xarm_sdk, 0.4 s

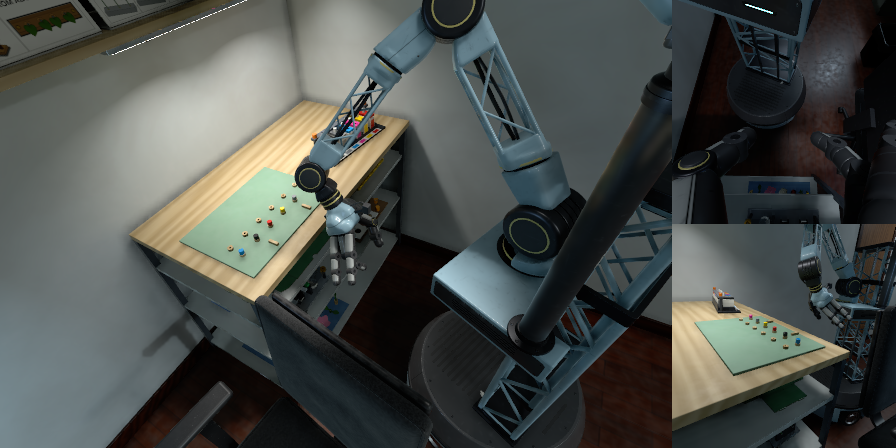R 365 272 848, -54 -19 -82, -34 94 0, 73, tips 0 -49 176, 30 125 157, 0 47 179, -30 125 157. Base. Camera -128 684 1606, 60 -38 -70, -61 -79 -9
arm.set_servo_cartesian([365.1, 272.3, 847.6, 179.9, -34.9, -160.0])
arm.set_gripper_position(407)
arm.move_thumb(0.0, -49.3, 176.3)
arm.move_index(30.3, 124.6, 157.2)
arm.move_middle(0.0, 46.9, 178.7)
arm.move_ring(-30.3, 124.9, 156.8)
base.move(0.0, 0.0, 0.0)

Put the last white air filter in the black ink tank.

arm.set_servo_cartesian([365.0, 272.2, 847.3, 179.9, -34.9, -160.0])
arm.set_gripper_position(850)
arm.move_thumb(0.0, -94.0, 175.8)
arm.move_index(30.3, 124.9, 156.8)
arm.move_middle(0.0, 90.4, 178.6)
arm.move_ring(-30.3, 125.4, 156.4)
base.move(-0.2, 0.0, 0.0)
